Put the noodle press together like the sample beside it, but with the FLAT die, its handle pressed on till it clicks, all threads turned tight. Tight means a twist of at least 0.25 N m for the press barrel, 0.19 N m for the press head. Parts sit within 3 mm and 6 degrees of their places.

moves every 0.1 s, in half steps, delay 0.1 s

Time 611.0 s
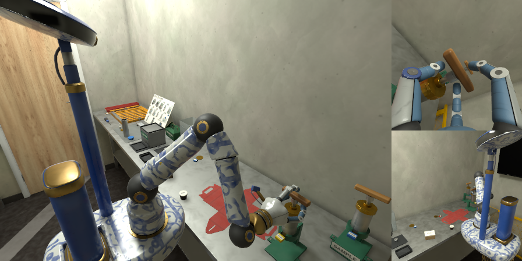C524 R582627394584498554545448428052t500466647i529517646m470518647e508564405

R472500482
R451496468
R436492460e475480456
R431486456e460470441
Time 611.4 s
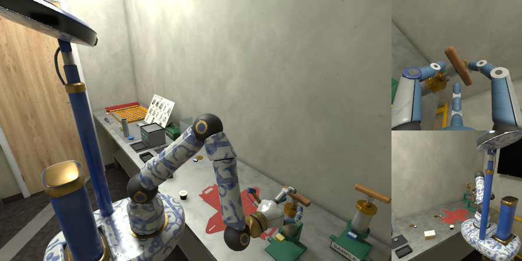C524 R577627390584498554545448428052t500466647i530517646m470517647e507564402

R432482454e450468439
R440482461e452472447
R452486470e460478458
R470490481e472486474
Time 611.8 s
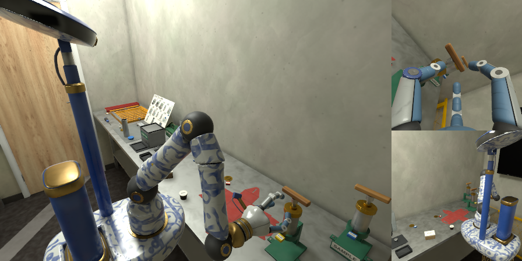C524 R563624381584498554545448428052t500466647i530517646m471517647e498558391

R488494491
hold
R500500500
hold
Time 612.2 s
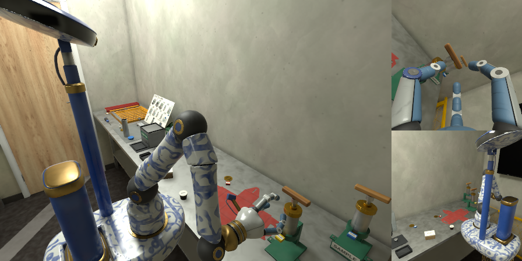C524 R559622379584498554545448428052t500466647i530517646m471517647e494556387

hold
hold
hold
hold
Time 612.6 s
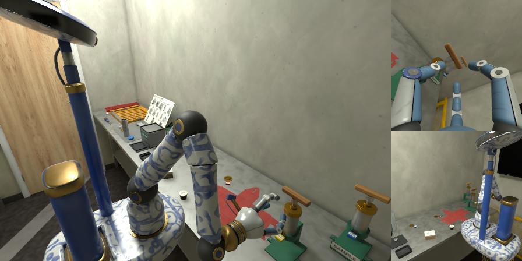C524 R559622379584498554545448428052t500466647i530517646m471517647e494556387

hold
hold
